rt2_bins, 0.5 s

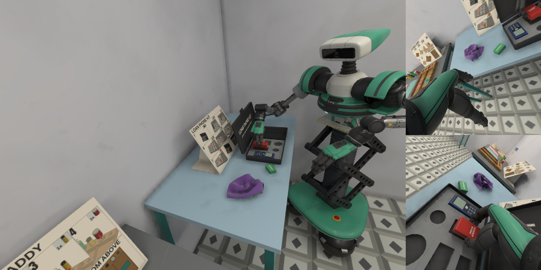R 503 -126 63, -1 0 -100, 70 71 0, 34, tips 15 20 124, 24 69 125, 6 69 125, -10 43 56, -22 41 51. L 449 296 134, 0 1 -100, -91 41 0, 96, tips 15 12 123, 21 -106 124, 4 -106 125, -13 -107 122, -28 -104 102. Base. Camera 1069 761 669, -21 -87 -44, -94 29 -15

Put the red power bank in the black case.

0 128 128 126 128 128 130 203 128 128 128 128 128 128 128 128 128 128 128 128 128 128 128 128 128 128 128 128 128 0 128 128 128 128 128 128 128 128 128 128 128 128 128 128 128 128 128 128
